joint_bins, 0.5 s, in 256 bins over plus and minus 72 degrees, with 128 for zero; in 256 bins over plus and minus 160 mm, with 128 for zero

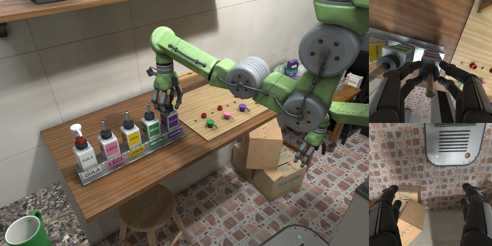R joints -3 -55 55 69 157 82 70, 252 -187 713, 0 0 -100, 0 100 0, 126, tips 18 -74 147, 18 74 147, -18 74 147, -18 -74 147. L joints 23 6 86 15 129 136 -146, 530 383 1045, 0 0 -100, 30 -95 0, 32, tips 19 25 146, 18 -24 146, -18 -24 147, -18 24 146. Torso joints 785. Base. Camera -244 773 1584, 70 -41 -58, -53 -85 -3

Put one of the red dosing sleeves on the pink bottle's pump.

128 128 128 128 128 128 128 255 128 128 128 128 128 128 128 128 128 128 128 128 128 130 131 126 124 133 124 64 127 127 128 128 129 128 128 130 128 128 127 128 127 128 128 128
